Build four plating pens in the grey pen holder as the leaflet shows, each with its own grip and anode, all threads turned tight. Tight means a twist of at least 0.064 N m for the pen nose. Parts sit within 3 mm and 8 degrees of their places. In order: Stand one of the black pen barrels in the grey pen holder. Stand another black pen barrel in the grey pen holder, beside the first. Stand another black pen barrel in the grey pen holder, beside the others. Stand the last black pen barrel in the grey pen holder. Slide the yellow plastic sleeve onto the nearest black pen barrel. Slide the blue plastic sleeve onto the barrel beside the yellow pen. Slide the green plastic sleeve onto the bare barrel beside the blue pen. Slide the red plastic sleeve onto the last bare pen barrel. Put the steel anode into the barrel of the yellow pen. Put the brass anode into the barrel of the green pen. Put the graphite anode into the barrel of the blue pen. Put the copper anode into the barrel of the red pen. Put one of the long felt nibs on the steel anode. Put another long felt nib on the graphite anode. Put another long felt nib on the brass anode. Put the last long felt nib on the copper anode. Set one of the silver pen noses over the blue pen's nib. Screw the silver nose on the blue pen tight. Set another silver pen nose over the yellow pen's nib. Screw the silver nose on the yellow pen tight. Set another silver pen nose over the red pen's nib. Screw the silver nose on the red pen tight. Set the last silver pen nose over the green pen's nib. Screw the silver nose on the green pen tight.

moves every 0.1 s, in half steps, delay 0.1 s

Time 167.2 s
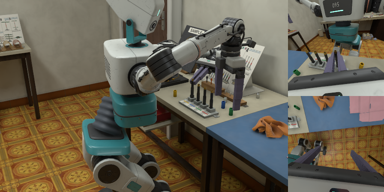C523 R573620525500600500526500403128e514571482 L559649654437539432426499567011e528620715

L500502500
L500500500500498500500
hold
hold
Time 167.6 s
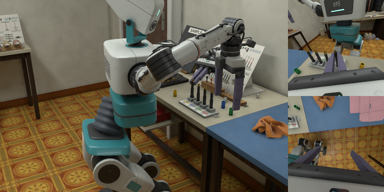C523 R573620525500600500526500403128e514571482 L559650654439539431424499566011e526620717

L500508500
L500516500
L500516500
L500510500500500500513
